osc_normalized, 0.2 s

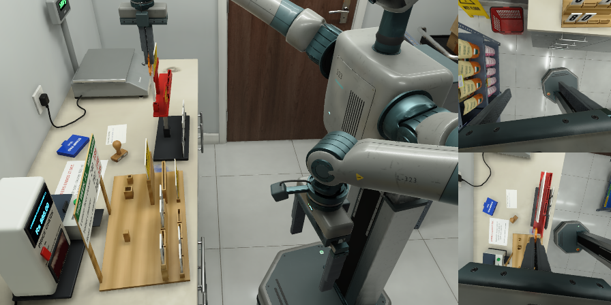R 609 -356 403, 1 -3 -100, -98 21 -1, 3. L 385 353 285, 0 0 -100, 0 -100 0, 128. Base. Camera 674 746 937, -21 -73 -64, -96 27 1

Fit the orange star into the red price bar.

[0.001, 0.003, -0.012, 0.006, 0.020, 0.000, 1.00, 0.000, 0.000, 0.000, 0.000, 0.000, 0.000, -1.00, 0.000, 0.000, 0.000]
